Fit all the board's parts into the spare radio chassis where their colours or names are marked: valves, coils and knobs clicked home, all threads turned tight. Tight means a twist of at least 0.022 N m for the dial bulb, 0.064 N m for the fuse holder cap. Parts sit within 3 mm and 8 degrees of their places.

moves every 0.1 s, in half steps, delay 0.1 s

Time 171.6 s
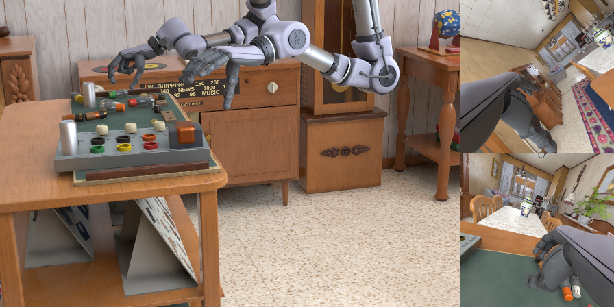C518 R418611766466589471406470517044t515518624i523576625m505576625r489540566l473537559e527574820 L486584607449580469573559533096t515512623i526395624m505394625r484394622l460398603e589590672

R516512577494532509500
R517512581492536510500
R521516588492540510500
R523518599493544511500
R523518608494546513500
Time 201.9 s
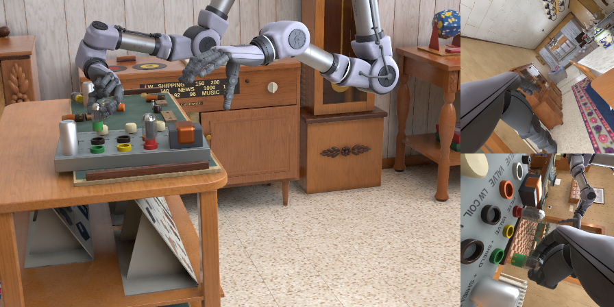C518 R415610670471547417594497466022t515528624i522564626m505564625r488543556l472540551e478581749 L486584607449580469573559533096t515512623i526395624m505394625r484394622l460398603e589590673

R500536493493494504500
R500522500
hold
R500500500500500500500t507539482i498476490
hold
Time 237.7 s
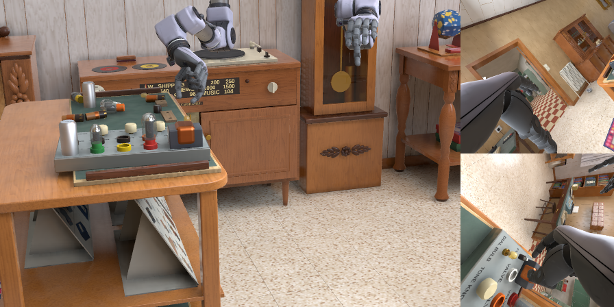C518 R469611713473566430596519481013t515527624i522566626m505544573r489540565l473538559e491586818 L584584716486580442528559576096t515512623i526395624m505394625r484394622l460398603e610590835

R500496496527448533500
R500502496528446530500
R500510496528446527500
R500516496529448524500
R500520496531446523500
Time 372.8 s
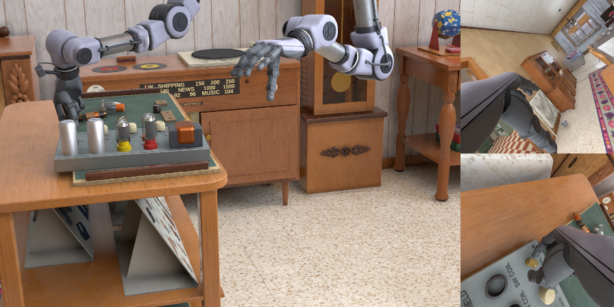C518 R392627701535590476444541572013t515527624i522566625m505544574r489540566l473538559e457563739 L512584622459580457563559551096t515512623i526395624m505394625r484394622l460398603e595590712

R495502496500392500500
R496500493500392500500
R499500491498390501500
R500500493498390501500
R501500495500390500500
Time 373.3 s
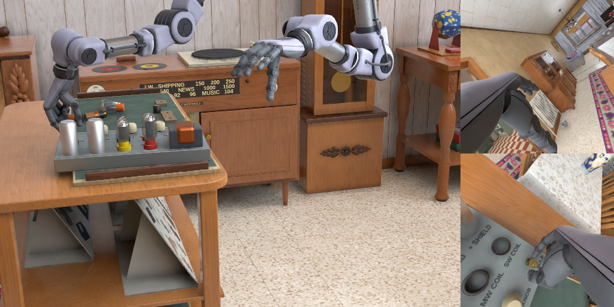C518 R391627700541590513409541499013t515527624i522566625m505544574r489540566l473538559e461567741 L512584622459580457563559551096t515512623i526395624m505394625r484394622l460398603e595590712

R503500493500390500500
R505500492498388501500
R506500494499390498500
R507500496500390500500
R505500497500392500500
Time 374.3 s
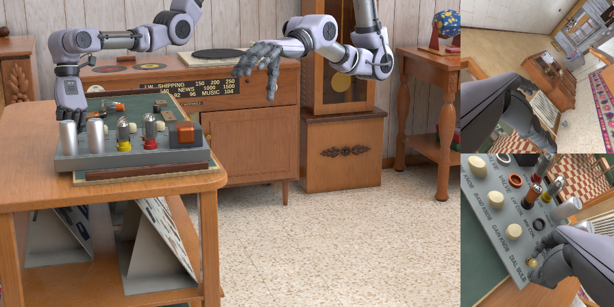C518 R391627699466591526553541426013t515527624i522566625m505544574r489540566l473538559e459568745 L512584622459580457563559551096t515512623i526395624m505394625r484394622l460398603e595590712

R505500504502416499500t500504500i500497500
R502500503502442499500
R501500502499470498500
Rt500503500i500497500
Rt500503500i500497500
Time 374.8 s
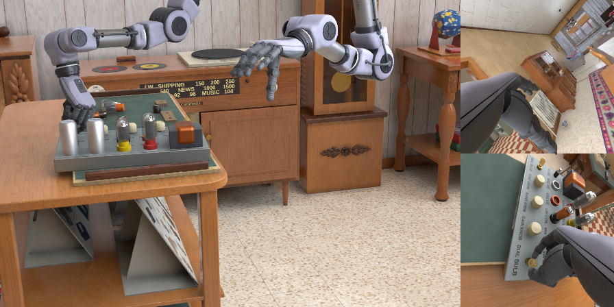C518 R392627699458591503585541467008t515530624i522564625m505544574r489540566l473538559e457566744 L512584622459580457563559551096t515512623i526395624m505394625r484394622l460398603e595590712

R500500500502504499500i500497500
R499500498501520502500t501501500i500499500
R498500497501544502500t501505498i500495498m500500498r500500499l500500499
R496500498500574500500t501509497i499490496m500500497r500500497l500500497
R492500495500596500500t501510497m500500497
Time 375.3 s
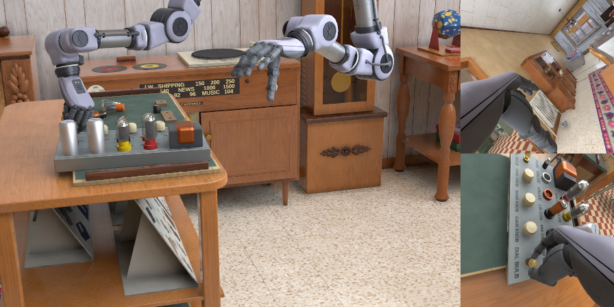C518 R392627699460591514575541448006t515532624i522562625m505544573r489540565l473538559e457566744 L512584622459580457563559551096t515512623i526395624m505394625r484394622l460398603e595590712

R492500495500608500500m500500497r500500497
R493500497500610500500i499490497m500500497r500500497l500500498
R492500498498610501500m500500497l500500498
R491500501499608503500m500500497r500500497l500500498
R492500502501610502500m500500497r500501497l500501498
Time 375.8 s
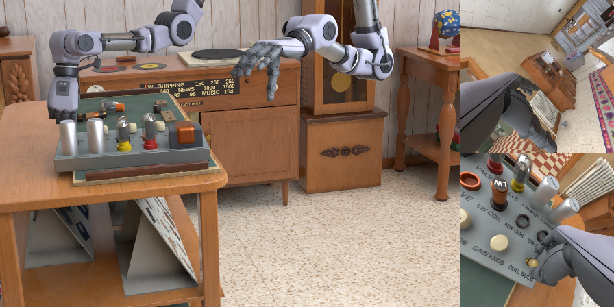C518 R391627699491591541496541409005t514533624i522561625m505544568r489540561l473538555e460569745 L512584622459580457563559551096t515512623i526395624m505394625r484394622l460398603e595590712

R493500504500610500500
R494500506500608500500i499491497m500500497r500501498l500501498
R495500508501610502500
R497500507501608502500m500501497r500501498l500501498
R500500507500612500500
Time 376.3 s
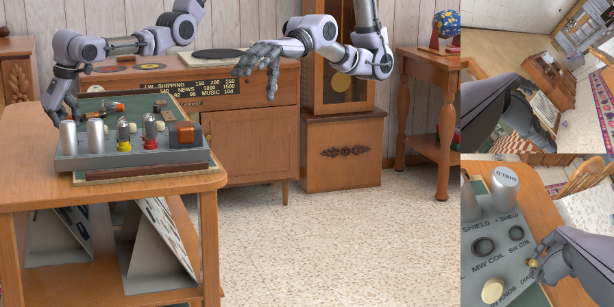C518 R391627700527591533425541449005t514533624i522561625m505544565r488541558l473539552e461569743 L512584622459580457563559551096t515512623i526395624m505394625r484394622l460398603e595590712

R500500507500610500500
R501500506500608500500
R504500507500608500500
R504500507502610499500
R505500504502610499500
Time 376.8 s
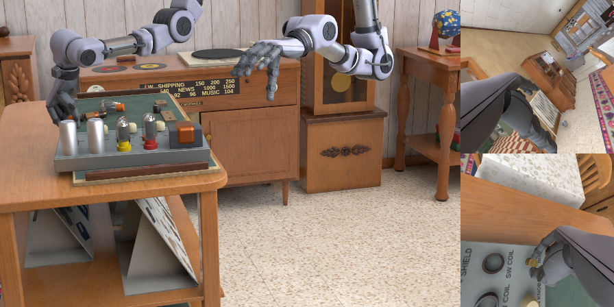C518 R391627701541591489422541547005t514533624i522561625m505545563r488542556l472539551e460566741 L512584622459580457563559551096t515512623i526395624m505394625r484394622l460398603e595590712

R507500503502610499500t503509497r500501500l500501500
R508500502500610500500
R509500499500610500500
R508500498500610500500
R507500496499606498500
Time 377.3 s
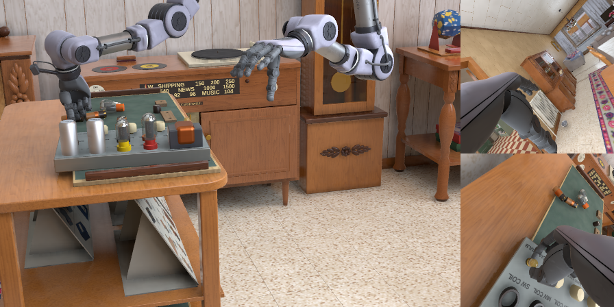C518 R392627700511591459501541591005t514533623i522561625m505545563r488543556l472540551e457562739 L512584622459580457563559551096t515512623i526395624m505394625r484394622l460398603e595590712

R505500497499584498500
R502500496499558498500
R501500497500530500500
hold
hold
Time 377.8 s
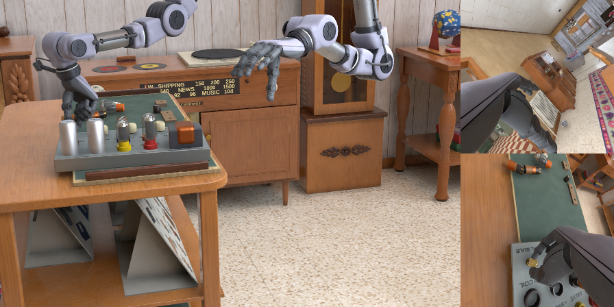C518 R393627700487591460551540576005t514533623i522561625m505545563r488543556l472540551e455561739 L512584622459580457563559551096t515512623i526395624m505394625r484394622l460398603e595590712

Rt502507499i499493498
R499498498t501502499i500498499
Rt500499500i500501500
hold
R500498500t500499500
Rt500499500i500501500
Rt500498500
hold
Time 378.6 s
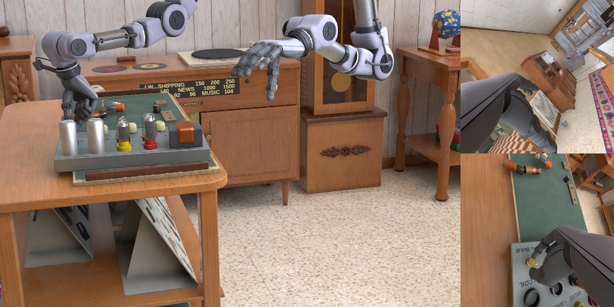C518 R393627700487591460550541576009t514531623i522564625m505545563r488543556l472540551e455561739 L512584622459580457563559551096t515512623i526395624m505394625r484394622l460398603e595590712

R500500500500498500500
R498500501500480500500
R497500502500456500500
R494500501500426500500t500499500m500499503r500499503l500499502
R494500501500404500500t501498500m500499505r500498504l500498504
R494500501500392500500
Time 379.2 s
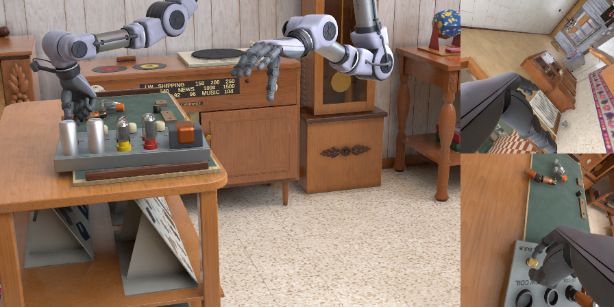C518 R392627700501591458524541588010t514530623i522565625m505545563r488543557l472540551e456561739 L512584622459580457563559551096t515512623i526395624m505394625r484394622l460398603e595590712

R493502500500390500500t501499501i500501500m500500504r500499503l500499503
R493502497500388500500t500499501m500500504r500500503l500499502
R494500494500390500500t500499501m500500505r500499504l500499503
R494500494500390500500m500500504r500499504l500499503
R496500493500392500500t500499500i500501500m500500503
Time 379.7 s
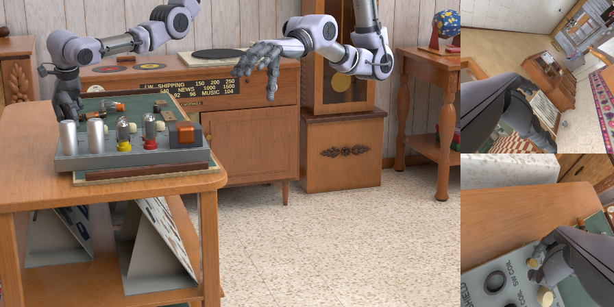C518 R392627701537590479437541566012t515527624i522566625m505544571r489541562l473538557e458564739 L512584622459580457563559551096t515512623i526395624m505394625r484394622l460398603e595590712

R496500493498390501500r500500502l500500502
R499500494498392501500m500500501
R500500493500390500500
R502500492500392500500
R503500493500392500500
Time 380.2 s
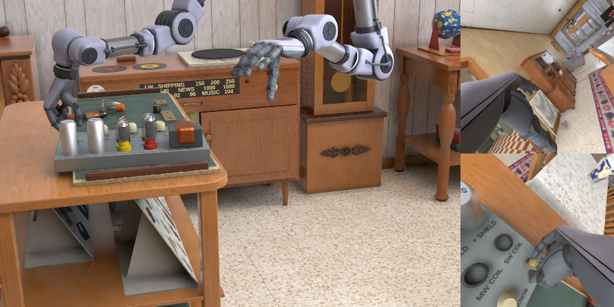C518 R391627700537590521411541479014t515527624i522566625m505544574r489540566l473537560e461568742 L512584622459580457563559551096t515512623i526395624m505394625r484394622l460398603e595590712

R504500495500392500500
R504500495499388498500
R507500496499388498500
R508500498499390498500
R509502499499390498500
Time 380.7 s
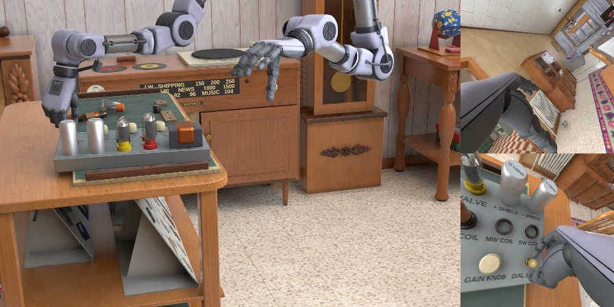C518 R391627699501590543472541413014t515526624i522566625m505544574r489540566l473537560e461569744 L512584622459580457563559551096t515512623i526395624m505394625r484394622l460398603e595590712

R505500501500392500500
R507500503500390500500
R507500503499390498500
R505500504499396498500t500502500
R503498505500416500500t501505500i500497500
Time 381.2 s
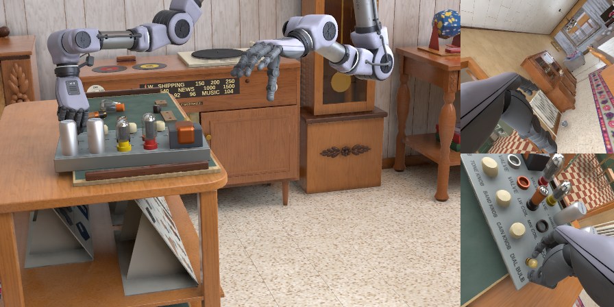C518 R392627699464591522561541432014t515526624i522566625m505544574r489540566l473537560e458568744 L512584622459580457563559551096t515512623i526395624m505394625r484394622l460398603e595590712

R503500505500440500500
R501500502502470499500t500504500i500497500
Rt500504500i500497500
R499500498500500500500t500504500i500501500
R500500500500504500500t500504500
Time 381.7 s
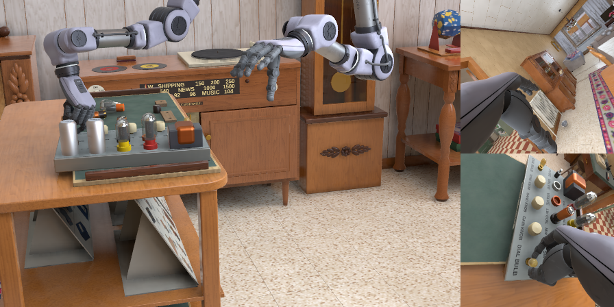C518 R392627699458591504585541468007t515532624i522564625m505544574r489540566l473537560e456566743 L512584622459580457563559551096t515512623i526395624m505394625r484394622l460398603e595590712

R500500500500522500500t500502499i500497499
R498500497500544500500t500506498i499492498m500500498r500500498l500500498
R498502497500572500500t501505498i500493499m500500497r500500497
R495500496500596500500t501504499i500496500m500500497l500500497
R492500495500608500500t502505498i500496499m500500497r500500497
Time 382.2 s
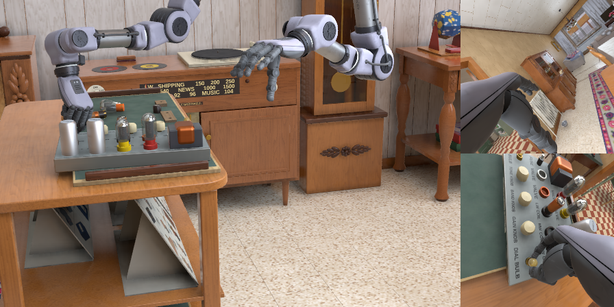C518 R391627699461591517570541442005t514533624i522563625m505544572r489540564l473538558e457567744 L512584622459580457563559551096t515512623i526395624m505394625r484394622l460398603e595590712

R493502497500610500500t502506498i500495498m500500497r500500497l500500498
R493500500501612502500t501507498i499494498m500500497l500500498
R493500500499610503500t501509498i499493498m500500497r500500497l500500498
R492500502499608503500i499492498m500500497l500500498
R493500504500610500500t502511497i499491497m500500497r500501497l500501498
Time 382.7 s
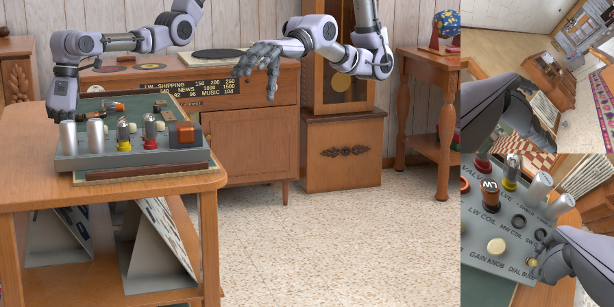C518 R391627699491590542496541409005t514533624i522563625m505544568r489540560l473538555e460569744 L512584622459580457563559551096t515512623i526395624m505394625r484394622l460398603e595590712

R493500504500608500500m500500497l500501498
R494500506501612502500t503511497i499490497l500501498
R497500507501612502500m500501498r500501499
R498500508500610500500
R500500507500608500500r500501499l500501499
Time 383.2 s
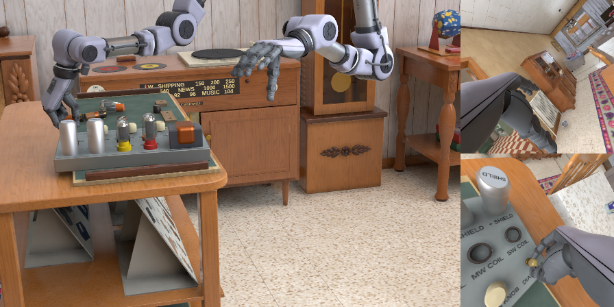C518 R391627700534591526415541467004t514534624i522562625m505544564r488541557l473539552e461568743 L512584622459580457563559551096t515512623i526395624m505394625r484394622l460398603e595590712

R501500506501612502500
R503500505503610501500
R504500507500610500500
R506500506500608500500
R507500503500608500500
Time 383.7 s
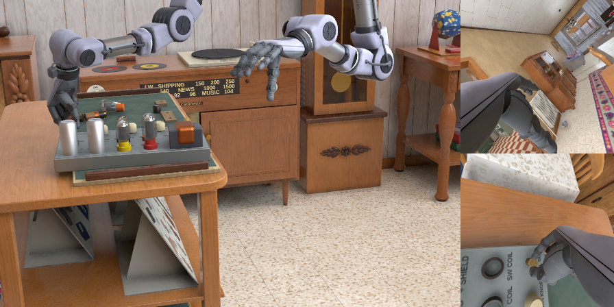C518 R392627701539591484428541556004t514534624i522562625m505545563r488542556l472540551e459565740 L512584622459580457563559551096t515512623i526395624m505394625r484394622l460398603e595590712

R508500502501610497500
R507500500499608498500
R508500498500610500500t506511497r500501500l500501500
R507500496500608500500
R507502496499584498500
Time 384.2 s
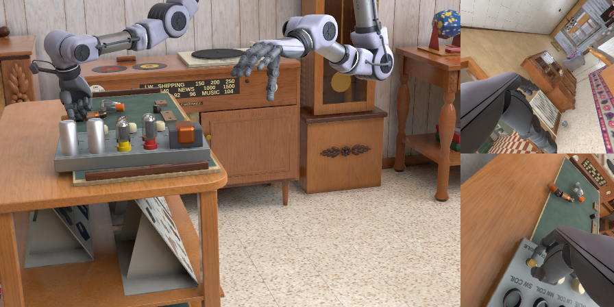C518 R392627700510591459501541591003t511535624i522561625m505545563r488542556l472540551e456562739 L512584622459580457563559551096t515512623i526395624m505394625r484394622l460398603e595590712

R502502496499556498500t508509498
R499500498499532498500
hold
R497502499t509509497i499490497
hold
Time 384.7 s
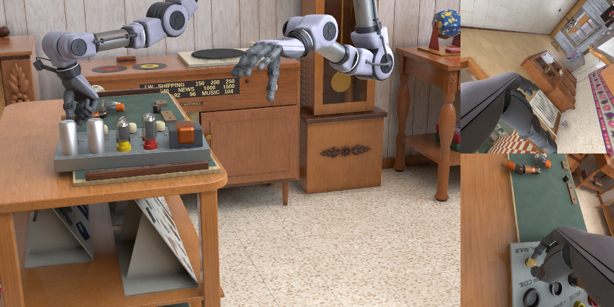C518 R393627700487591460551540576002t512536624i522561625m505545563r488543556l472540551e455562739 L512584622459580457563559551096t515512623i526395624m505394625r484394622l460398603e595590712

Rt506507498i499493498
Rt502503499i500498499
R497504499t499500500i500501500
hold
Rt500499500i500501500
R499502498i500501500
Rt500497500i500503500
Rt501496500i501504500
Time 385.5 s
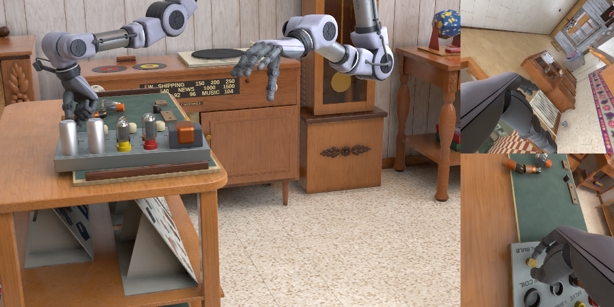C518 R393627700487591460551541576006t511533624i522563625m505545563r488543556l472540551e455561739 L512584622459580457563559551096t515512623i526395624m505394625r484394622l460398603e595590712

Rt500497500i500504500
Rt501497500i500502500m500499502r500499502l500499502
Rt502497500m500499506r500499505l500499504
Ri500499500m500498507r500499505l500499504
Rt502498500m500499507r500499505l500499505
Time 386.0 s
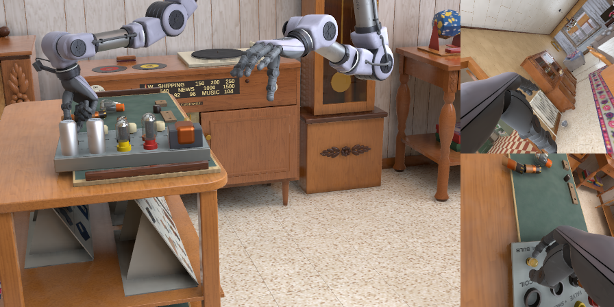C518 R392627700487591460551541576012t513528624i522567625m505544567r488542559l472539554e455561739 L512584622459580457563559551096t515512623i526395624m505394625r484394622l460398603e595590712

Rm500500505r500499505
R500498500t501499501m500501504r500499504l500499503
R500482500r500499503l500499502
R501466502
R499452505501498502500
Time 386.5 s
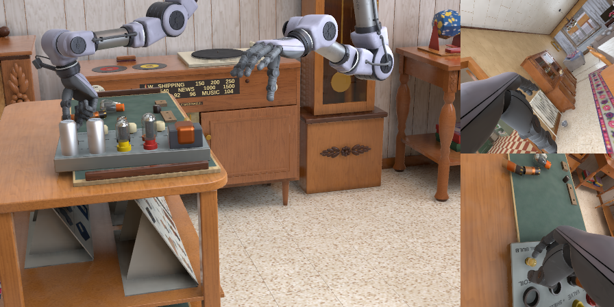C518 R392624700487591460551541576014t514526625i522567625m505544574r489540565l473538559e455562739 L512584622459580457563559551096t515512623i526395624m505394625r484394622l460398603e595590712

R494444513500496504500t500498500i500502501
R482456532498492513500t501495500i501505501
R471474555499486522500
R465490580501478528500
R465498596503474531500
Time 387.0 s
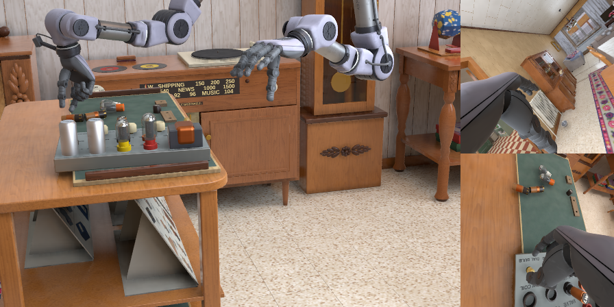C518 R388613709480588458539547579021t515522625i523571626m505544574r489540566l473538559e458568745 L512584622459580457563559551096t515512623i526395624m505394625r484394622l460398603e595590712

R475502609507470531500
R489502609512468528500
R504504610516468526500
R516504610519468524500
R529506609523466519500
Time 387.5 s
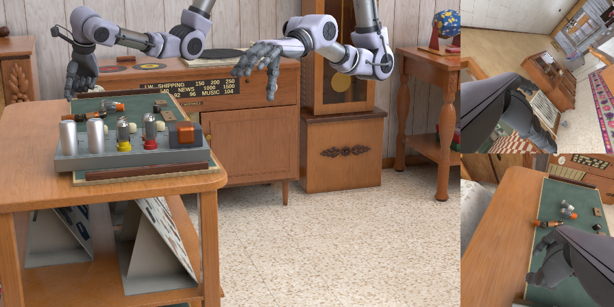C518 R384614736470586458505545589021t515521625i523572626m505544574r489540566l473538559e466583770 L512584622459580457563559551096t515512623i526395624m505394625r484394622l460398603e595590711

R540506604525464515500
R550506601528462511500
R557506597530462507500
R562506591533462504500
R569508587532462499500
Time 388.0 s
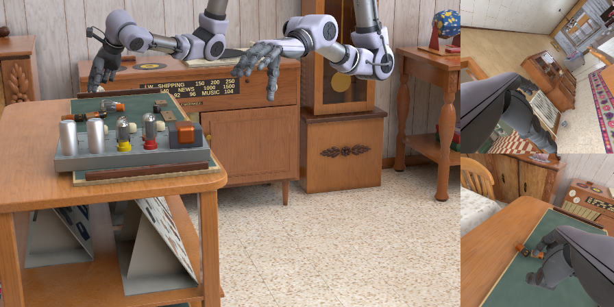C518 R397615767472592471464518592021t515521625i523572626m505544574r489540566l473538559e482589800 L512584622459580457563559551096t515512623i526395624m505394625r484394622l460398603e595590711

R576510578530462496500
R581508572526462493500
R588508564523464488500
R594510558520466483500
R591510550517470482500
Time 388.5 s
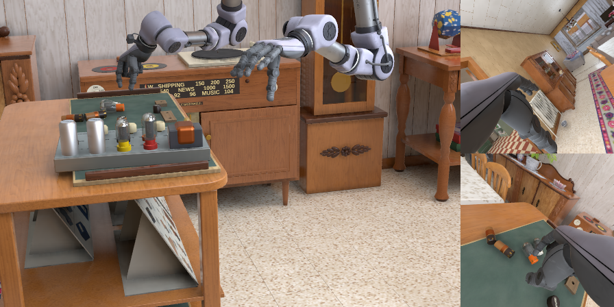C518 R420618787486598488434499575021t515521625i523572626m505544574r489540566l473538559e501581828 L512584622459580457563559551096t515512623i526395624m505394625r484394622l460398603e595590711

R585512544516474483500
R569522533513478487500
R551534523510484489500
R529538513506492494500
R510534505
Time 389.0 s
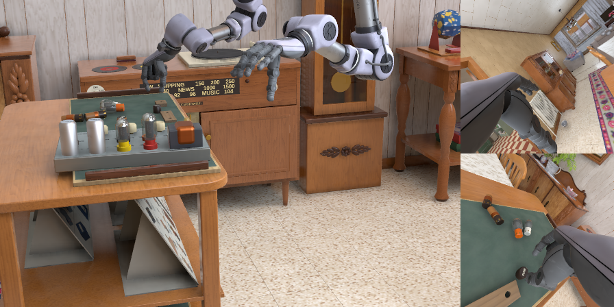C518 R439624797500600499420500560021t515521625i523572626m505544574r489540566l473538559e518572840 L512584622459580457563559551096t515512623i526395624m505394625r484394622l460398603e595590712

R501522502
R500508500500500500500
hold
hold
R500514500500494500500
R497528499500486500500
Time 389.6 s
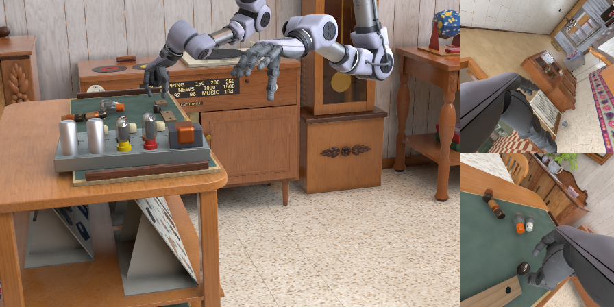C518 R440627797500600500420500560021t515521625i523572626m505544574r489540566l473538559e521572838 L512584622459580457563559551096t515512623i526395624m505394625r484394622l460398603e595590712

R498538501500482500500
R498540501500484500500t500504500i500496500
R500536500499490498500t500508500i500493500
R502526499
R500514500500498500500t499506499i499493499
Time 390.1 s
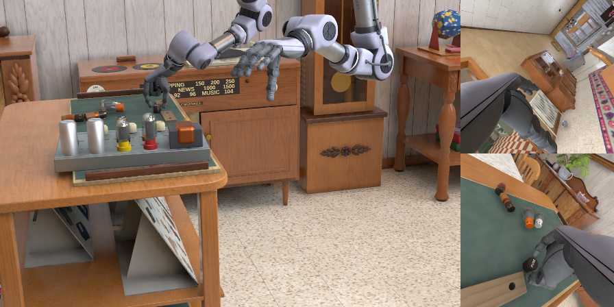C518 R440636798500600500413500550019t515523625i522570626m505544574r489540566l473538559e522572838 L512584622459580457563559551096t515512623i526395624m505394625r484394622l460398603e595590712

Rt500501499i500497499
Rt500505498i499494498
R500500500t501510498i499490497m500500497r500500497l500500498
Rt502513497i499488497
Rm500500497r500500497l500500497
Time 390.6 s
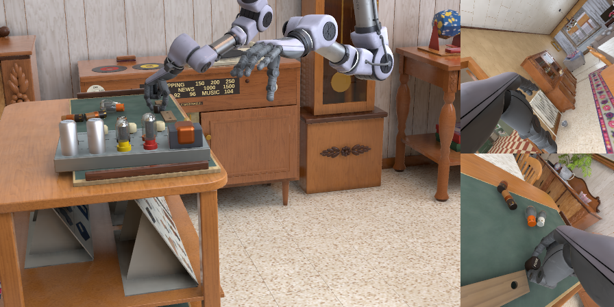C518 R440639797501600500412500548012t515528624i522564626m505544574r489540566l473538559e523572837 L512584622459580457563559551096t515512623i526395624m505394625r484394622l460398603e595590712

Rm500500497r500500497
Rm500500497l500500498
R500498500i499488496m500500497r500500497l500500498
R500484500
R500466500m500500497r500501497l500501498
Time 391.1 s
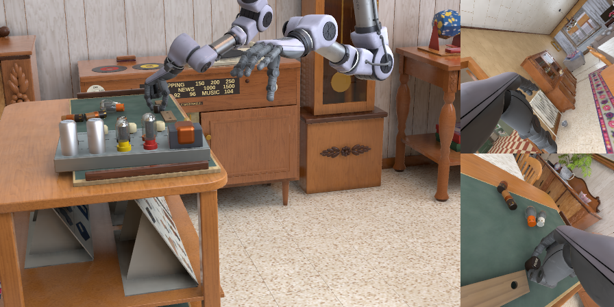C518 R440638797500600500412500548010t514529624i522564626m505544569r489540561l473538556e523572838 L512584622459580457563559551096t515512623i526395624m505394625r484394622l460398603e595590712

R499448498
R496438493500498500500i499489496m500500497r500501498l500501498
R490438480500494500500
R484446465501490502500m500501498r500501498l500501498
R471460441501484502500
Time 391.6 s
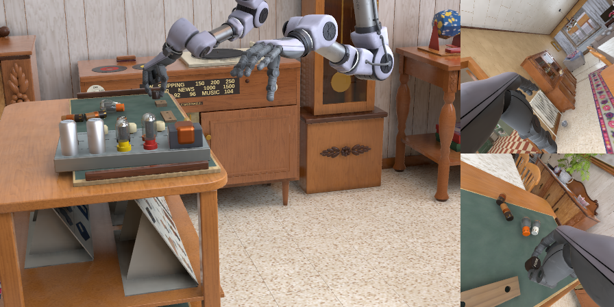C518 R439625796500600500411500547010t514528624i522564625m505544564r488541557l473539553e519569842 L512584622459580457563559551096t515512623i526395624m505394625r484394622l460398603e595590712

R462474418501478502500
R455484403500476504500
R453490400500474504500
R451492401500472504500
R450490399499472503500
